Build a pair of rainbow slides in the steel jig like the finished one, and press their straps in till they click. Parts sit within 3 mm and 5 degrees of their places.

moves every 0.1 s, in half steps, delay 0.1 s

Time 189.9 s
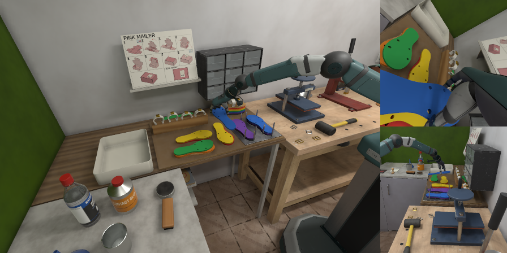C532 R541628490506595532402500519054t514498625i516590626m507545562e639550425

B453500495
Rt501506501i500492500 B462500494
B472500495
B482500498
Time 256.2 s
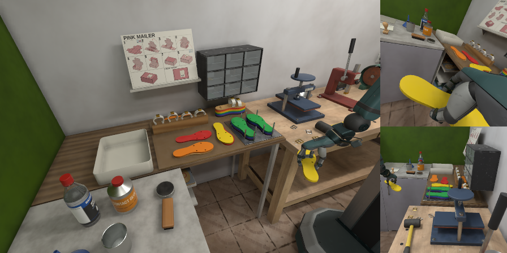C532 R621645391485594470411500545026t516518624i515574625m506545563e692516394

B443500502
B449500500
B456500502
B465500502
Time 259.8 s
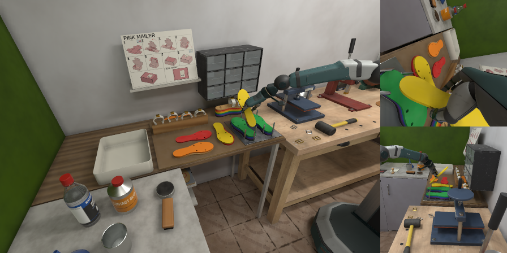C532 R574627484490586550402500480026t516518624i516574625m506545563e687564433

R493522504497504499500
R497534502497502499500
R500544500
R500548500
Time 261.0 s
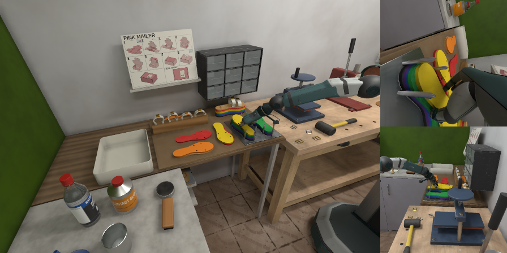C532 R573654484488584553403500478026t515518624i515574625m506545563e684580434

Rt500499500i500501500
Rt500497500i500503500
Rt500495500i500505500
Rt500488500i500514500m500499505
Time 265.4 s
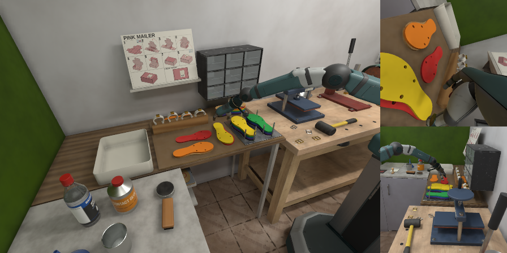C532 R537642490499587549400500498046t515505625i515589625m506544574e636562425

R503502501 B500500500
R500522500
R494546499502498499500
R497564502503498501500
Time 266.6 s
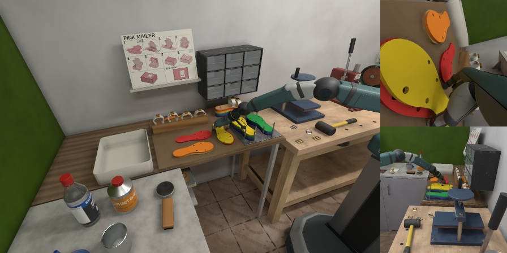C532 R536662491499586550400500497046t515505625i515589625m506544574e633575427

Rt501510500i500488500
hold
Rt501510500i500495500
R498500501t501504500i500498500
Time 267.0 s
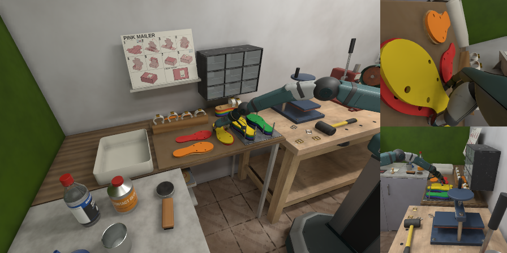C532 R537662491499586550400500497035t514511625i515579626m506544574e633575427

Rt502507499i501493499m500500497
Rt501509499i501489499
Rt501509499i501491499m500500497
R499496498t501512499i501490499m500500497
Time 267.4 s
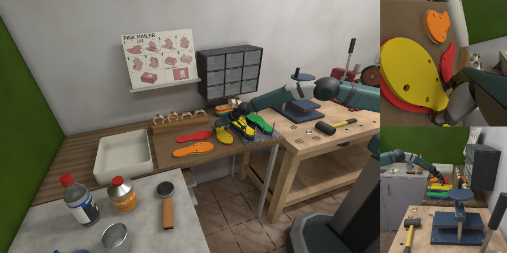C532 R537662491499586550400500497032t515514624i515577625m506544571e633576427

Ri501490499m500500497
R500496500i501489499m500500497
Rm500500497
hold
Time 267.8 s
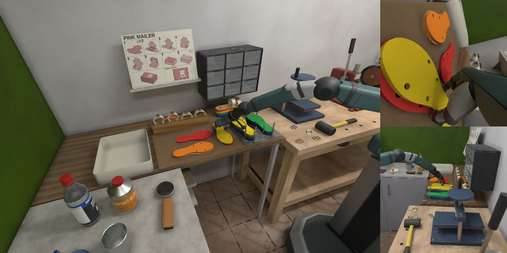C532 R537661491499586550400500497030t515515624i516576625m506544568e633575427

Rm500500497
R500490500
R500472500
R500454500m500501498
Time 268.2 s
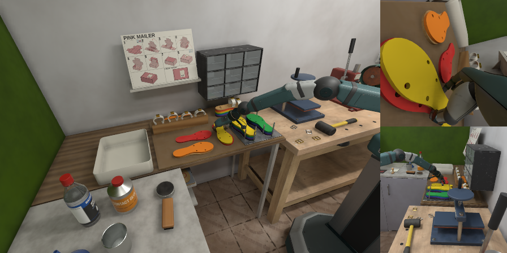C532 R537660491499586550400500497029t515516624i516575626m506544564e634573427

R499442498
R518440491494506502500
R547438481486516504500
R576438474480524506500t500512498i500489498
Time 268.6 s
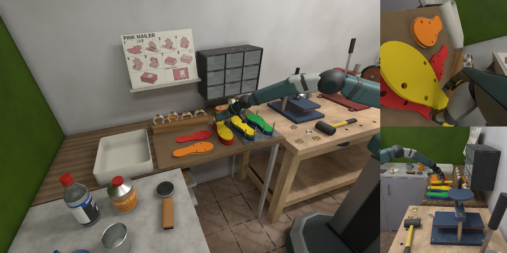C532 R539648490499588548400499500028t515516624i516575626m506545563e637560425

R594446468477530508500
R604456468474534507500
R609462470472536509500
R615466471472538509500
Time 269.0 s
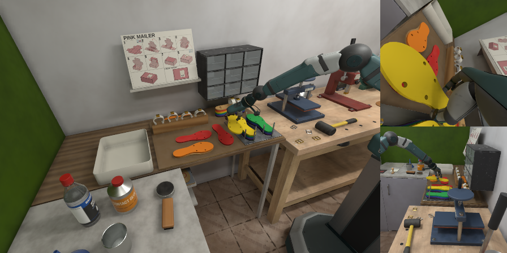C532 R559637482502595532403494522027t515518624i515575625m506545563e650538420

R618472473472540509500
R621476474472542509500
R622478475475542509500
R625480476475544509500
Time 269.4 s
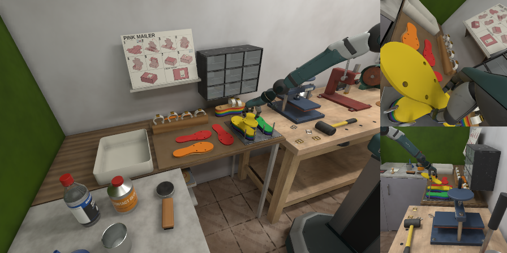C532 R584632475500599513414494551026t515518624i515574625m506545563e665522414

R625482476475546509500
R613484479478542510500
R587488484483532506500
R557494492491520504500
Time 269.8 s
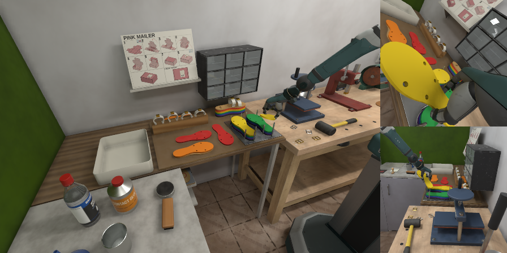C532 R607628469494600498434498575026t515518624i515574625m506545563e679514407

R526498500496510501500
R507500503
hold
hold
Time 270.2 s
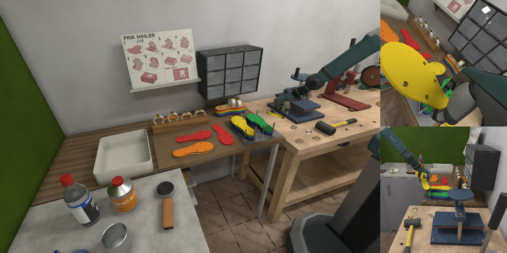C532 R612627468492600495439500579026t515518624i515574625m506545563e681513406

Rt499509499i502489498
hold
B504500499
B511500498
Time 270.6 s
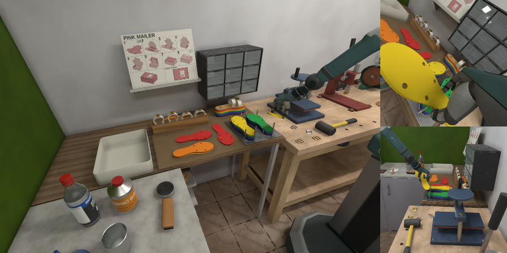C532 R612627469493600495439500579026t513518624i515573625m506545563e680513406

B519500497
Rt502510499 B526500496
B533500495
B540500494
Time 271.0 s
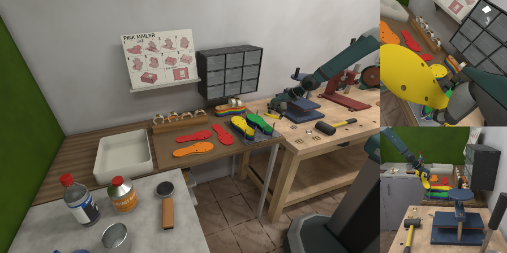C532 R605627467493600495440500580026t514518624i516573625m506545563e670513404

B547500492
B553500491
B558499490
B562499490
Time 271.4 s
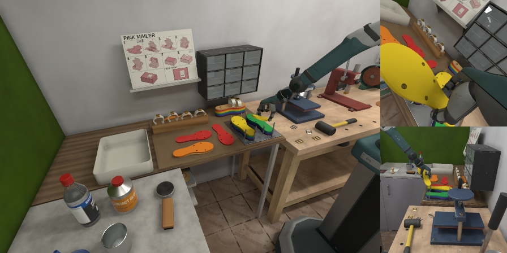C532 R587627463492600495441500581026t514518624i516573625m506545563e650513398

B566499491
B569499491
B571499489
B572499489
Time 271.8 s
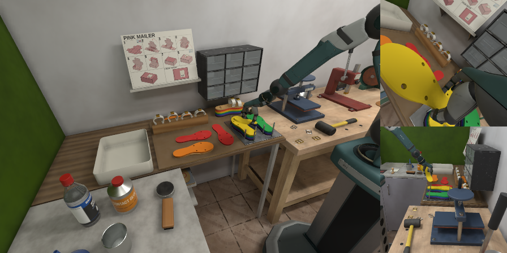C532 R562627458492600495444500583026t514518624i516573625m506545563e622513391

B573499489
B573499489
B571499490
B569500490
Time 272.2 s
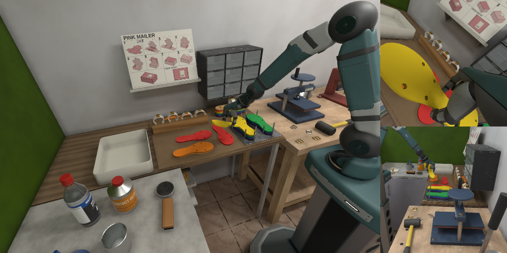C532 R535627454492600495447500585026t514518624i516573625m506545563e593513385

B567500490
B563499489
B559499489
B553500493
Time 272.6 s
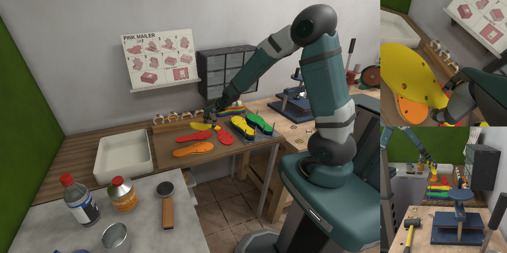C532 R510627452492600496450500586026t514518624i516573625m506545563e567513381

B548500494
B542500493
B535500493
B528500496
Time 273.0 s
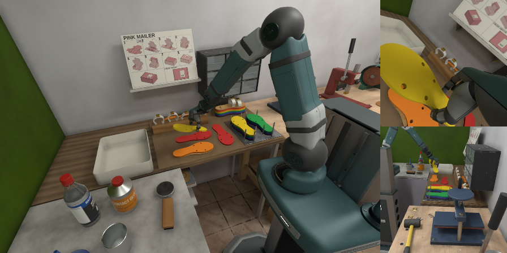C532 R493627450492600496451500587026t514518624i516573625m506545563e549513378

B520500496
B513500498
hold
hold
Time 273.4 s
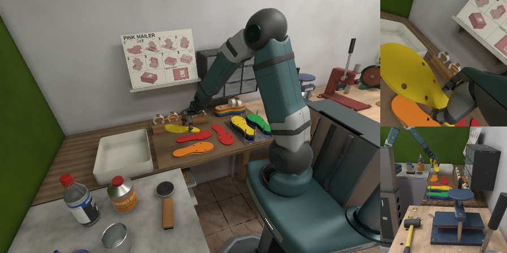C532 R486627449492600496452500588026t514518624i516573625m506545563e543513377

hold
hold
hold
hold
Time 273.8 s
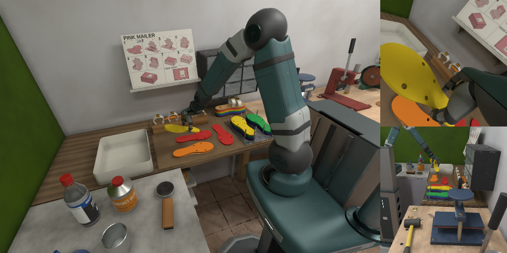C532 R486627449492600496452500588026t514518624i516573625m506545563e544513377

hold
R503522500499502501500
R504548499499504501500
R507570499498506504500
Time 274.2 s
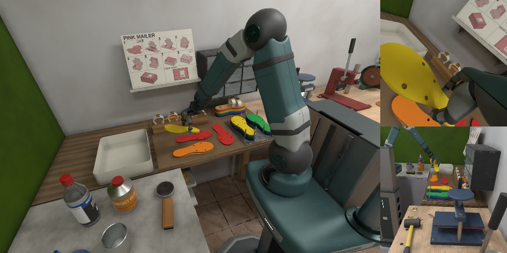C532 R486631449491600495453500588026t514518624i516573625m506545563e542514380

R507578499498506504500
R504572499
R501560499
R494550497499500501500
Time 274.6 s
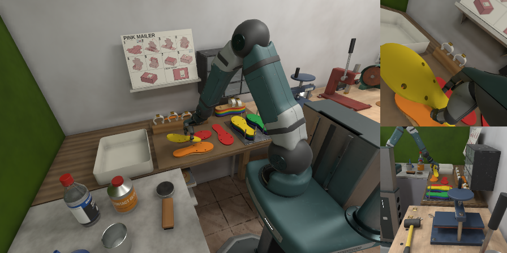C532 R487646449490599495456500590026t514518624i516573625m506545563e536521389

R489544494
R489546494500500503500
R490548495
R493536498
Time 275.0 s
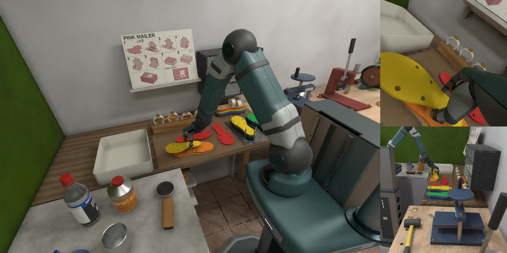C532 R485656448488599494456500590026t514518624i516573625m506545563e530527395

R496518498t501508499i500493499
R499508499t500503500i500498500
Rt500499500i500501500
Rt500496500i500503500
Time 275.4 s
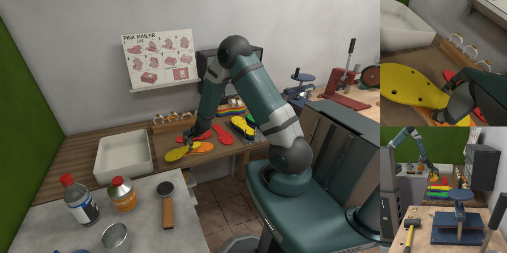C532 R485659448488599494456500590027t514518624i515574625m506545563e529528396

Rt500494500i500504500
Rt501487500i500512500m500499505
Rt501485500i500512500m500500506
Rt502484500i500507500m500500506
